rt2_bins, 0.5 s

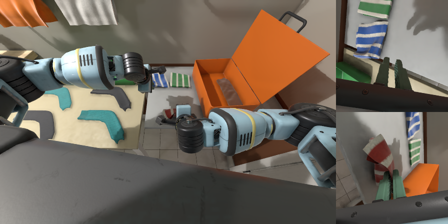R 459 3 879, 76 16 -63, 61 15 77, 6. L 589 161 886, 50 -7 -86, -86 -15 -49, 13. Base. Head 9 57. Camera 182 11 1299, 53 9 -84, 16 -99 0

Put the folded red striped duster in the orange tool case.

0 150 129 152 122 152 128 255 128 128 128 128 128 128 225 128 128 128 128 128
